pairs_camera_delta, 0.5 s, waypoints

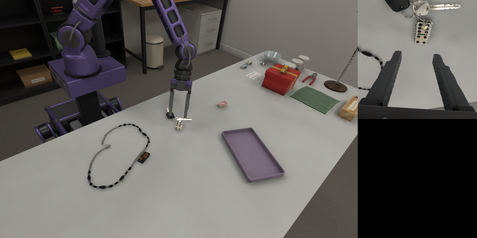R -4 -21 889, -12 97 23, 99 14 -6, 50. Camera 1370, 6 -77 -64

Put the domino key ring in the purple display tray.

position x=+7 y=+6 z=+21 rotation rx=-1.0 ry=+1.5 rz=+0.7 grip=-3
